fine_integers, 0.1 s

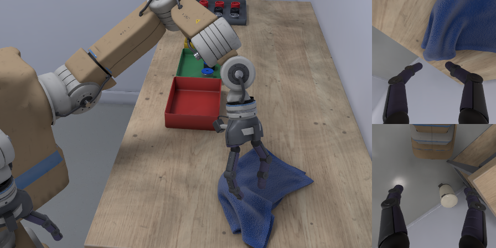R 283 22 968, 0 0 -100, 0 100 0, 126, tips 0 -74 146, 0 74 147. L 441 450 992, 41 -15 -90, 0 99 -17, 48, tips 0 32 146, 0 -32 147. Camera 851 -51 1603, -63 51 -58, 63 78 0
28298,2196,96755,2,-31388,40,12610,0,-7438,14612,0,7362,14674,44119,45037,99222,-488,27140,-2261,4781,0,3199,14615,0,-3242,14692

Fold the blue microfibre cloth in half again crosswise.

28288,2196,96757,4,-31401,25,12610,0,-7436,14613,0,7360,14675,43775,44271,99147,-2767,27031,-2419,3801,0,2699,14615,0,-2642,14692
